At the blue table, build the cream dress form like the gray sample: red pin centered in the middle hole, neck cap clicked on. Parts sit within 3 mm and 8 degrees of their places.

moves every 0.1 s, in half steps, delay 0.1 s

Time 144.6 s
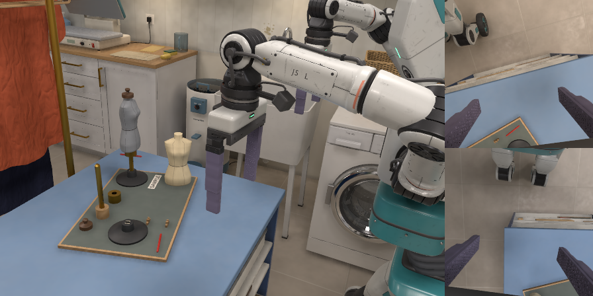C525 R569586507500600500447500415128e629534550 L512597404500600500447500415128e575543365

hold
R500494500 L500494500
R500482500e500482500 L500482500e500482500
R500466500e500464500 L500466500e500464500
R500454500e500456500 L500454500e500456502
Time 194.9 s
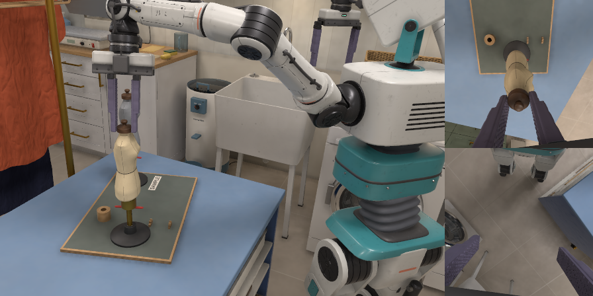C525 R600570571500600500405500469128e673517565 L451590454500597478600501503034e520528440

L502512500
L500506500502500500510
L500502500502500500503
hold
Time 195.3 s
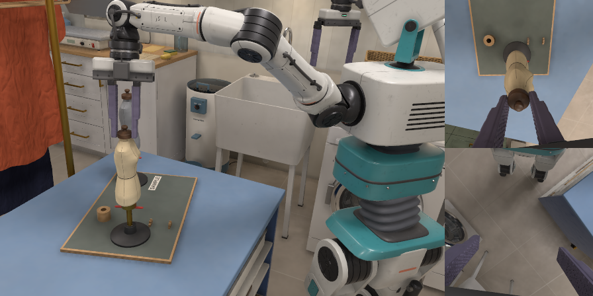C525 R600570571500600500405500469128e673517565 L451592454500598478600501503034e520529439

hold
L500500500500500500510
hold
hold
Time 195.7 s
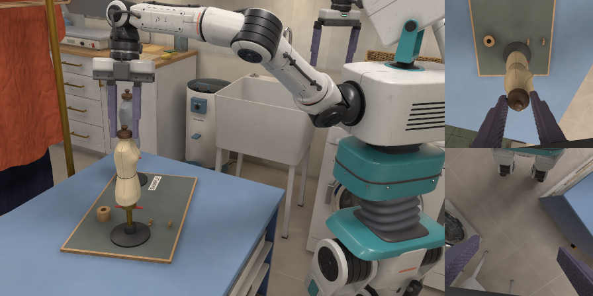C525 R600570571500600500405500469128e673517565 L451593454500598479600501503037e520529439

hold
hold
hold
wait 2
L500480500
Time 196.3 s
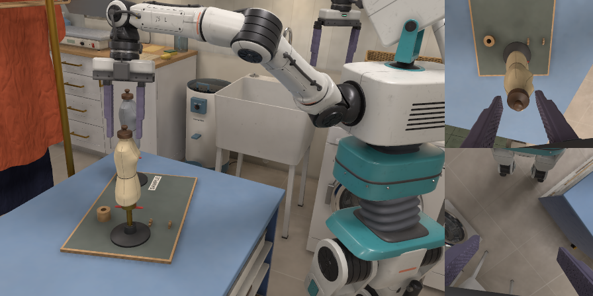C525 R600570571500600500405500469128e673517565 L451592454500598479600501503054e520529439

L504458501500500500536e505480515
L520442504e518470512
L543438508e531470496
L577454513
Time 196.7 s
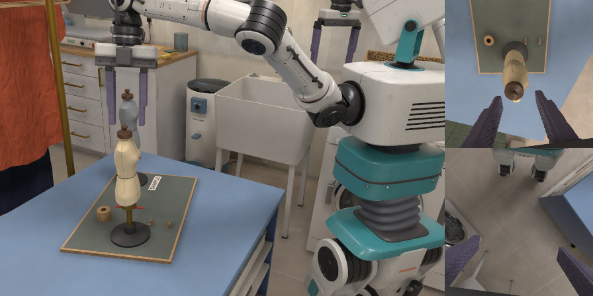C525 R600570571500600500405500469128e673517565 L454583454499598478600501503054e522526441

L602474518500500498500e563488449
L601484515e551504447
L583490512e535516454
L557494511500500498500e520514469
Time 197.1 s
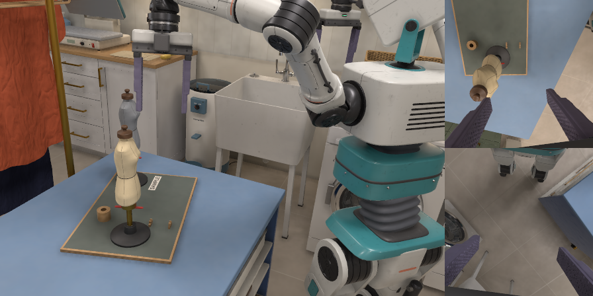C525 R600570571500600500405500469128e673517565 L474577458499598478600501503090e535522432

L531496506
L514498503
hold
hold
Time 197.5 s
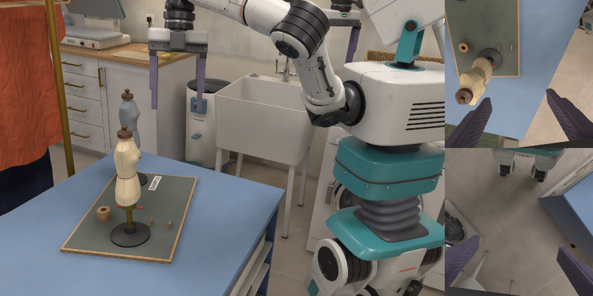C525 R600570571500600500405500469128e673517565 L480576459500598478600501503090e538524427

L500502500
hold
hold
hold
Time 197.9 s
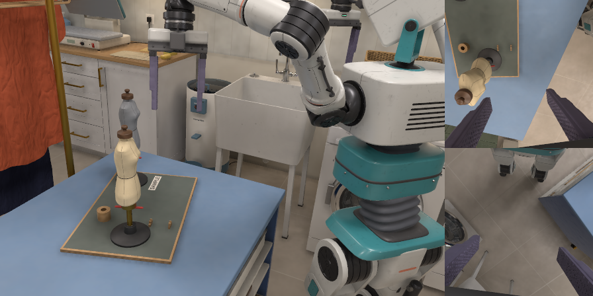C525 R600570571500600500405500469128e673517565 L481576459500598478600500503090e538524427

hold
hold
hold
hold
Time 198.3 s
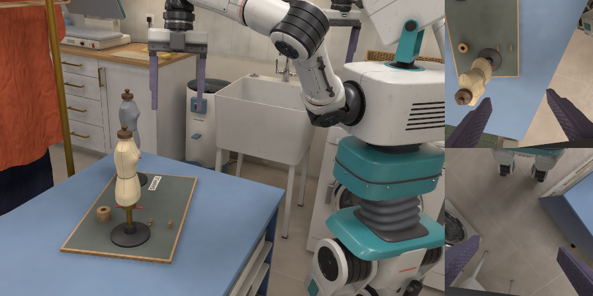C525 R600570571500600500405500469128e673517565 L480576459500598478600500503090e538524427

hold
hold
hold
hold
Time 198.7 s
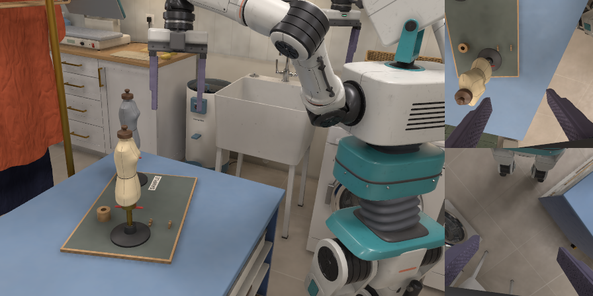C525 R600570571500600500405500469128e673517565 L480576459500598478600500503090e538524427

done
